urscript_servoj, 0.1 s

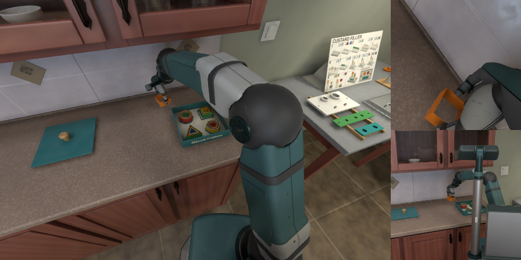R joints -37 22 84 36 -4, 558 387 991, 4 -3 -100, 77 64 1, 32, tips 15 14 125, 15 79 125, 6 43 71. Torso joints 478. Base. Head 6 50. Camera 17 181 1426, 64 7 -76, 11 -99 0
servoj([-0.6400, 0.3925, 1.4594, 0.6324, -0.0747])
rq_move(170)
set_thumb([0.015, 0.014, 0.125])
set_index([0.015, 0.079, 0.125])
set_middle([0.006, 0.043, 0.071])
set_torso([0.478])
set_base([0.000, 0.000, 0.0000])
set_head([0.1063, 0.8668])

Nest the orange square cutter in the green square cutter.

servoj([-0.5705, 0.2962, 1.5956, 0.6018, -0.0741])
rq_move(180)
set_thumb([0.015, 0.017, 0.125])
set_index([0.015, 0.077, 0.125])
